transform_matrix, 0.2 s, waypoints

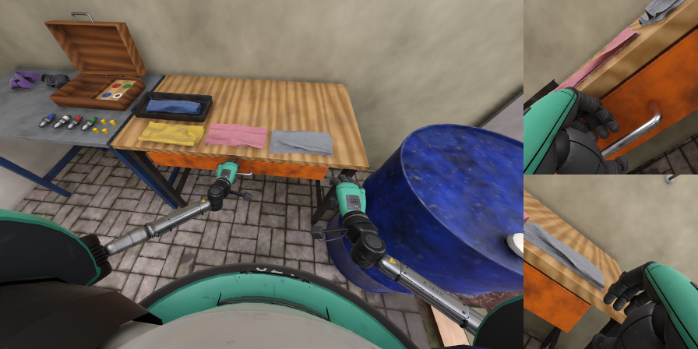R 396 -187 859, 57 0 -82, 82 2 57, 37, tips 15 21 124, 21 73 125, 4 73 125, -13 73 122, -28 76 109. L 515 176 731, 49 0 -87, -87 1 -49, 30, tips 15 -25 124, 21 -69 125, 4 -70 125, -13 -70 121, -28 -72 109. Base. Head 7 53. Camera 96 9 1364, 56 7 -83, 12 -99 -1
right matrix: -0.015 0.821 0.571 0.396 1.000 0.017 0.002 -0.187 -0.008 0.571 -0.821 0.859; gripper: 0.037; thumb: 0.015 0.021 0.124; index: 0.021 0.073 0.125; middle: 0.004 0.073 0.125; ring: -0.013 0.073 0.122; little: -0.028 0.076 0.109
left matrix: -0.009 -0.871 0.491 0.515 -1.000 0.007 -0.004 0.176 0.000 -0.491 -0.871 0.731; gripper: 0.030; thumb: 0.015 -0.025 0.124; index: 0.021 -0.069 0.125; middle: 0.004 -0.070 0.125; ring: -0.013 -0.070 0.121; little: -0.028 -0.072 0.109
base: 0.000 0.000 0.000
head: 0.120 0.921

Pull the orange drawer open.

right little: -0.028 0.075 0.109
left matrix: -0.009 -0.871 0.491 0.518 -1.000 0.008 -0.004 0.177 0.000 -0.491 -0.871 0.727; thumb: 0.015 -0.024 0.124
